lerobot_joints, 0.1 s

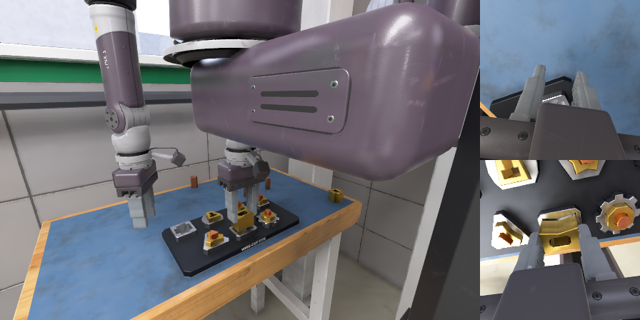R joints -57 29 69 74 -1 8 58, 226 62 870, 0 -1 -100, 0 -100 1, 43. L joints 12 36 57 86 16 1 28, 345 250 868, 0 0 -100, 83 -55 0, 35. Torso joints 852. Base. Camera -139 320 1134, 78 -55 -29, -57 -82 -1
{"right_j1.pos": -56.6, "right_j2.pos": 29.1, "right_j3.pos": 68.8, "right_j4.pos": 74.3, "right_j5.pos": -0.9, "right_j6.pos": 8.3, "right_j7.pos": 57.6, "right_grip.pos": 46, "left_j1.pos": 12.1, "left_j2.pos": 35.7, "left_j3.pos": 56.9, "left_j4.pos": 86.3, "left_j5.pos": 15.8, "left_j6.pos": 0.9, "left_j7.pos": 28.5, "left_grip.pos": 38, "t1.pos": 851.7, "forward.pos": 0.0, "left.pos": 0.0, "turn_left.pos": 0.0}

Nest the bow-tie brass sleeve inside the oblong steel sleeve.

{"right_j1.pos": -56.2, "right_j2.pos": 29.5, "right_j3.pos": 68.8, "right_j4.pos": 73.9, "right_j5.pos": 2.6, "right_j6.pos": 8.1, "right_j7.pos": 54.3, "right_grip.pos": 35, "left_j1.pos": 12.1, "left_j2.pos": 35.9, "left_j3.pos": 56.7, "left_j4.pos": 86.4, "left_j5.pos": 15.7, "left_j6.pos": 0.9, "left_j7.pos": 28.5, "left_grip.pos": 38, "t1.pos": 851.8, "forward.pos": 0.1, "left.pos": 0.1, "turn_left.pos": 0.0}
